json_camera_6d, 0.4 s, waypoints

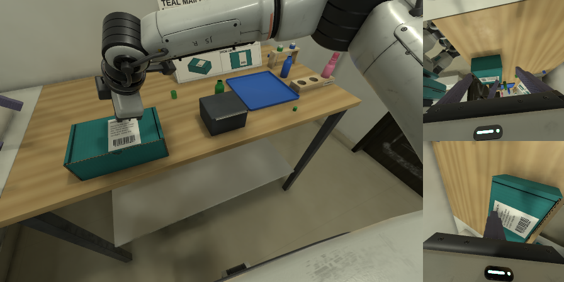R -245 -70 469, -48 27 84, 30 94 -13, 0. L -447 -38 379, 65 28 71, -37 -70 61, 128. Base. Head -17 49. Camera 402, 0 -66 -75
{"right": {"position": [-0.245, -0.070, 0.469], "rotation": [0.826, -0.190, 0.531, 0.302, 0.944, -0.131], "gripper": 0.000}, "left": {"position": [-0.447, -0.038, 0.379], "rotation": [-0.666, 0.659, 0.350, -0.370, -0.699, 0.612], "gripper": 0.128}, "base": [0.000, 0.000, 0.000], "head": [-0.299, 0.851]}

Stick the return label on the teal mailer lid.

{"right": {"position": [-0.239, -0.078, 0.460], "rotation": [0.825, -0.190, 0.532, 0.301, 0.945, -0.130], "gripper": 0.000}, "left": {"position": [-0.447, -0.039, 0.379], "rotation": [-0.671, 0.656, 0.346, -0.370, -0.701, 0.610], "gripper": 0.128}, "base": [0.000, 0.000, 0.000], "head": [-0.298, 0.851]}
